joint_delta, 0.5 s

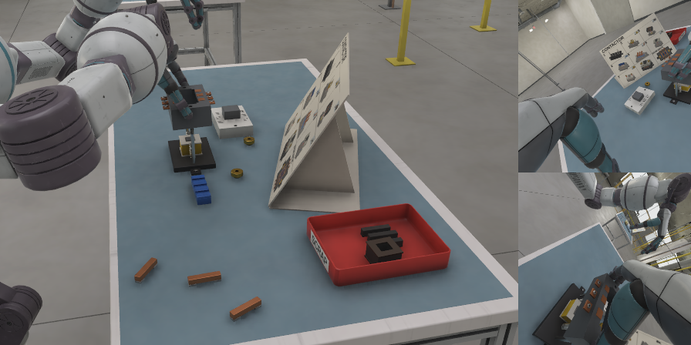R joints 137 15 -86 109 91 -51 -21, 584 280 151, 39 15 -91, -36 93 0, 119, tips 21 -19 149, 30 138 148, 6 136 152. L joints 24 71 63 115 84 -107 8, 465 627 240, 0 0 -100, -100 0 0, 119, tips 21 14 152, 30 -130 154, 6 -130 154. Torso joints 288. Base. Camera 949 -972 676, -13 86 -49, 99 15 0

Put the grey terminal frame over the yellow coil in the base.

R494501496504490504503500t498523504i499479506m500482503 B500500500
